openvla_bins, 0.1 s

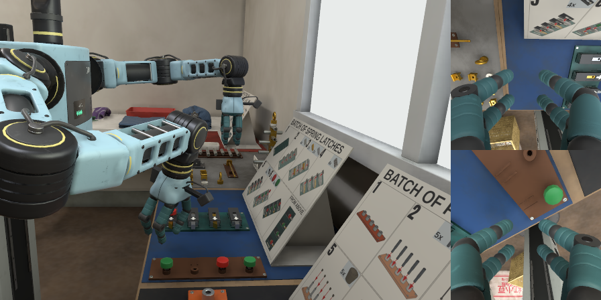R -131 165 749, -25 90 35, -49 19 -85, 30, tips 19 -23 131, 19 23 131, -19 23 131, -19 -23 131. L 16 -34 1115, -4 97 23, 10 23 -97, 30, tips 19 23 131, 19 -23 131, -19 -23 131, -19 23 131. Base. Camera 419, 4 -97 -24

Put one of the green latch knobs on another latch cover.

128 132 120 129 97 120 68 128 128 128 128 128 128 128 128 128 128 128 128 128 128 128 128 128 128 68 128 128 128 128 128 128 128 128 128 128 128 128 128 128 128
